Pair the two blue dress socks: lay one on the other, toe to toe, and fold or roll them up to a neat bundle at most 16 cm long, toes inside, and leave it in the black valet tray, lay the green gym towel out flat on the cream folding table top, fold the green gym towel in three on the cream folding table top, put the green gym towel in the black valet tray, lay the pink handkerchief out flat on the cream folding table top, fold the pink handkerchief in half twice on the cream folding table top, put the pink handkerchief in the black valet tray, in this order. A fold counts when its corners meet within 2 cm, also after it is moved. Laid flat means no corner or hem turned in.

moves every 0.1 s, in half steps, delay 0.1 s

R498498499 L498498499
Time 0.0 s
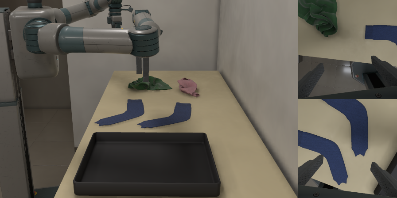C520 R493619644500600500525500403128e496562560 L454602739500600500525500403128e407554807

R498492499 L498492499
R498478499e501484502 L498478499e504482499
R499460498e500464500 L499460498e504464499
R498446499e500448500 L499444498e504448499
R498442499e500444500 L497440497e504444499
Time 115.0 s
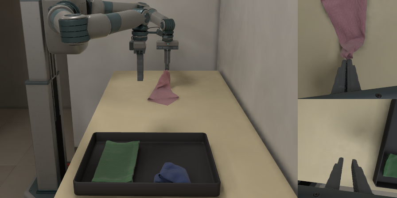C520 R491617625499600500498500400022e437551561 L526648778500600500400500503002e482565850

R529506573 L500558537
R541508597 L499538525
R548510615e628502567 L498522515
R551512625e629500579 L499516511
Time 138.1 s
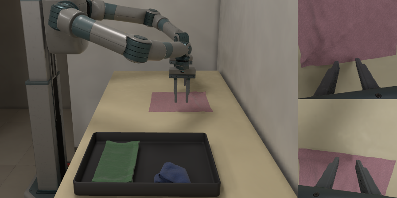C520 R540663672499600500400499502044e488580607 L544663746499600501400499502044e501572815

R499554502 L498556499
R498536501 L498536501
R498522501 L498522501
L498510501
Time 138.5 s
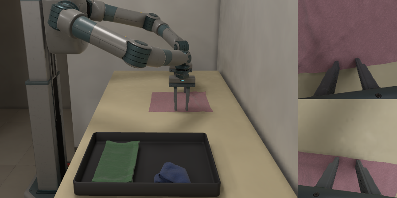C520 R540671673500600500400500502044e487584609 L544671746499600500400499502044e501576814

hold
R498502501
hold
hold
R498502501500500500492 L498504501500500500492
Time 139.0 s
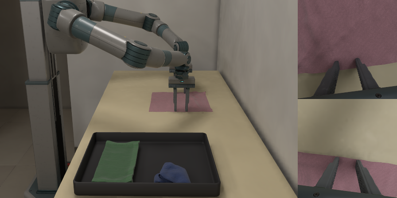C520 R540672673500600500400500502044e487584609 L544671746500600500400500502044e500577814

hold
R498502501500500500492 L498504501500500500492
hold
R498502499500500500492 L497504503500500500492
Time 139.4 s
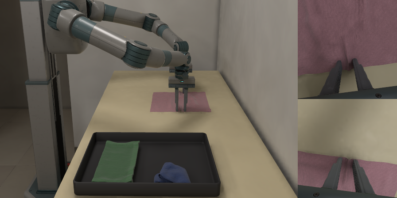C520 R540672673500600500400500502028e487584609 L545671746500600500400500502029e501577813

hold
R498502499500500500492 L497504503500500500492
hold
R498502501500500500495 L499504502500500500494
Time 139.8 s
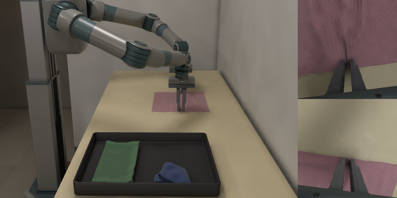C520 R540672673500600500400500502013e487584609 L544671746500600500400500502014e500577814

hold
R498502501500500500497 L499504502500500500497
hold
R498502501500500500504 L498504501500500500504
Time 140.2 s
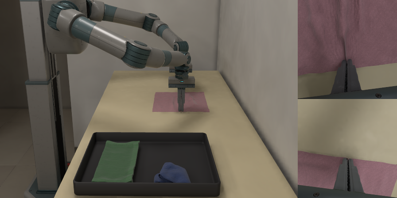C520 R540672673500600500400500502002e487584609 L544671746500600500400500502002e500577814

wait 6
R498500501
R498498501 L499500502
R498494501 L499496502
R498482501 L497486503
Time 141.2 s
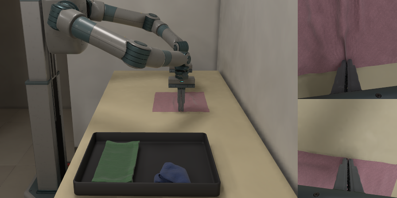C520 R540672673500600500400500502002e487584609 L545671746500600500400500502002e500577814

R498468501 L496472501
R498450501 L496452501
R494436500 L494436500
R484424501e507458490 L484424501
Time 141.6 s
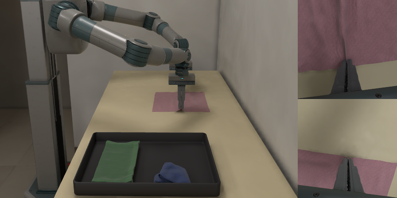C520 R540665673500600500400500502002e487581607 L544665746500600500400500502002e501573815

R469416501 L469416501e502452520
R447412503 L446412501e498446530
R428410502 L426410503501498502500
R413410502499498502500 L409410501
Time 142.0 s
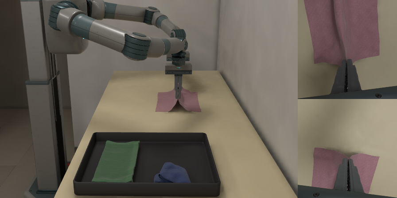C520 R533651673501600500400501502002e486573602 L537651746501600500400501502002e500565821

R403414503499498502500 L399412504
R397424503 L392422502
R391436505501498502500 L387436504501498502500
R384452502 L378452504e489474526
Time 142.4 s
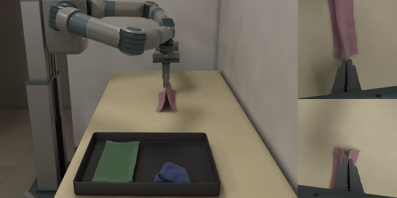C520 R516637673501600500400501501002e482567595 L520637746501600500400501501002e498558828

R378466504501498502500 L372466504
R374478503 L368478503501498502500
R372484504499498502500 L366484504
R382486503499496502500 L376488503499496502500
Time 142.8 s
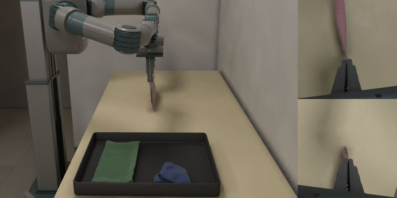C520 R496632674501600500400501500002e479566591 L498632747501600501400501500002e496555831

R395488503e494500493 L390490503
R422492504e499496496 L415492502
R445496504 L442494502
R470498503 L467496501
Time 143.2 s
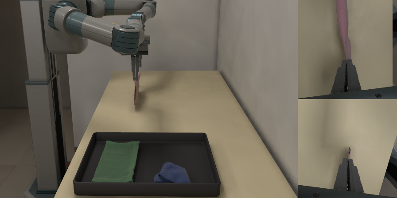C520 R482631674500600500400500498002e478566590 L484631747501600500400501498002e496556831

hold
hold
R498498501
L498500501
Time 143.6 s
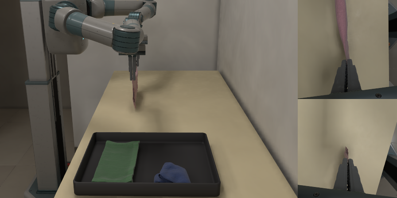C520 R480631674500600500400500499002e478566590 L481631747500600500400500498002e497556830

hold
hold
L500500500
L499500498
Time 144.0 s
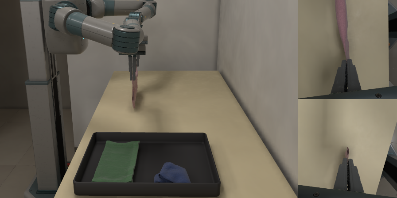C520 R480631674500600500400500499002e478566590 L481631747500600500400500498002e497556830

hold
hold
hold
hold
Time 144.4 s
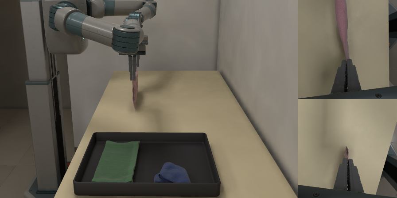C520 R480631674500600500400500499002e478566590 L481631747500600500400500498002e497556830

hold
R502506501 L502506501
R511514501 L509514502
R527524500 L526524503
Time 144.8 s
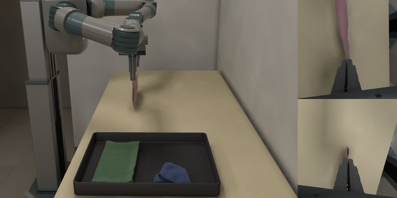C520 R480632674499600500400499499002e478566590 L482632747500600500400500498002e497557830

R544530500502500501500 L544530502501500502500e497510503
R566532499 L569530501
R583530499501500504500 L585528498501500504500
R598526499499500504500 L598526499502500506500
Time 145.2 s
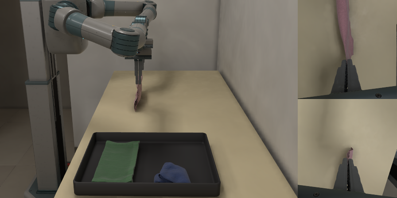C520 R490637674498600500400498499002e478569590 L492637747498600500400498498002e496558831

R604524499500500506500 L604526499500500506500
R608530500501500510500 L608530498500500508500
R608538498501500512500 L608538498500500513500
R606550498501500516500 L606550498501500516500
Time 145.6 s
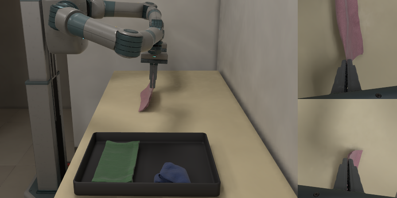C520 R509642674491600501400491498002e482571595 L510642747492600501400492498002e497561828

R603560497500500521500 L604560499500498521500
R599570498500500523500 L598570499500498523500
R591576499501500525500 L591574499499500525500
R581576499501500525500 L583576499501500525500e521552407
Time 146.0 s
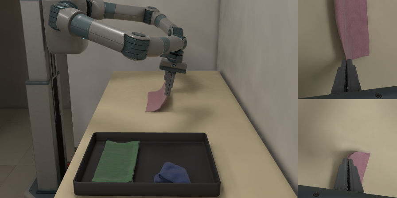C520 R526654673477597501403477498002e488576607 L528654746477597501403477498002e501569817

R573572500500500523500 L573574500500500523500e520548398
R560562499499498519500 L560562499501500518500e518544397
R548550499500498515500 L548550499500500515500
R534532501499500511500 L533534499501500510500
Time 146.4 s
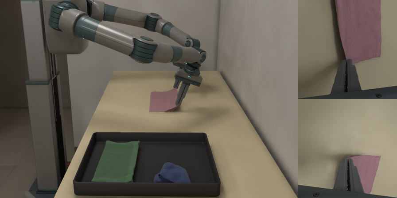C520 R538665673464593501407464498002e495582622 L540665746464593501407464498002e504577802

R519520501500500506500 L518522499
L508508500501500502500
hold
L498498501
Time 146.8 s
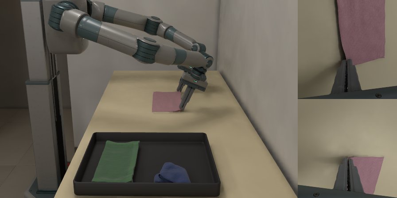C520 R541668673461592501408461498002e496584628 L542668746461592501408461498002e504579796

hold
hold
R500498500500500500537 L498498501500500500537
hold
hold
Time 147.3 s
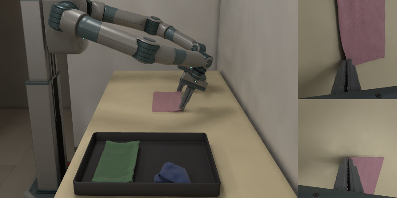C520 R541668673462592501408462498020e496584628 L542668746461592501408461498026e504579795

hold
R499498502499500498500 L500498500499500498500
R502498501499500496500 L504498501501500496500
R511496501500500492500 L511496501500500492500
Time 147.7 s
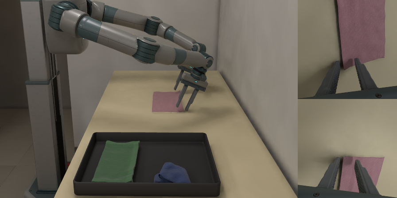C520 R541668673462592501408462498039e496584628 L543668746462592501408462498039e504579796

R521494500498500486500 L519492501500500485500
R529484500498500478500 L527482500500500477500
R533470499498500471500 L532468501500500471500
R525452499501496466500 L529454500497504468500
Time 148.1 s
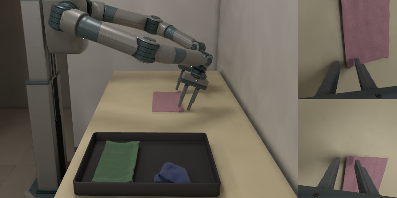C520 R545667673470595500405470498039e496581625 L546667746470596501405470498039e504576800

R511438503503488466500 L520440496496514466500
R488436508504472470500 L510438493494530471500
R464442513506454477500 L501440489493548477500e497460534
R444450516506438486500 L494450485492564486500e499468519
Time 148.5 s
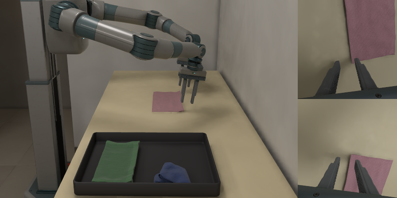C520 R546658674489599500401489488039e493575614 L550658745489599501401489508039e504569809

R428460519506426492500 L487458483493578492500e502470508
R421462521505418494500e487474468 L484464482494586495500e503476503
R416464520503414497500 L482464482495592497500e503480497
R415464523504412499500 L482464482495592497500e503480497
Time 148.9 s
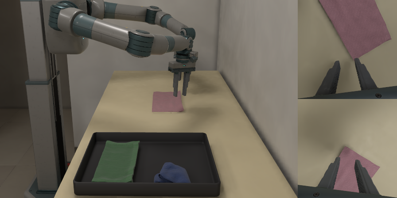C520 R535651677496600500415496447039e490571607 L548651742495600501414495552039e504564810

R415464523504412499500 L482462480495592497500
R415466523504412499500 L482464480495592497500
R414466521502412499500 L482464480497592497500
R415466523501412498500 L482464480497592497500
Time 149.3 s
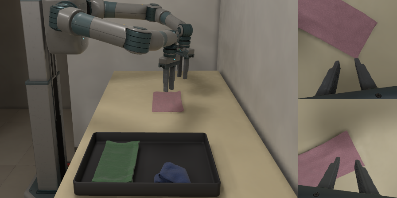C520 R521645680498600500453499412039e488568603 L546645739497600500454499589039e504560811

R415464523501414498500 L482466480499590496500
R423466529499422498500 L484466473499582496500e504480486
R435468542499436498500 L486468460499568498500e508480471
R456472563500458500500 L491472440499544498500e513482450
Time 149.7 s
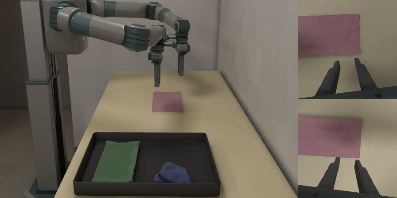C520 R507639684500600500500500400039e489564603 L543639735500600500504500600039e505557809

R478476588500486500500e546492578 L494478416500516500500
R494482602500508500500e552492593 L496482401500494500500
R508484606500522500500 L498482394500480500500
R510490591500524500500 L499488409499476498500
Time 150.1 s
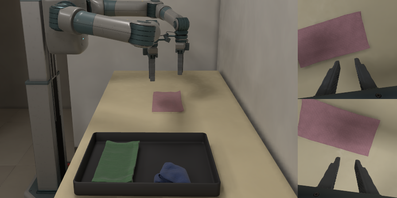C520 R504636699501600499509499400039e496563617 L543636721500600501514500599039e508555795

R510490570500520500500 L499490432499480498500
R505492544502514499500 L498494459499486498500
hold
hold
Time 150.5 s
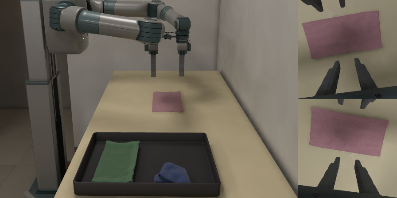C520 R505634710500600499498499400039e500563626 L543634709500600501503499600039e508555786

R498500501500500500500
R498500501
hold
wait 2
L497496503
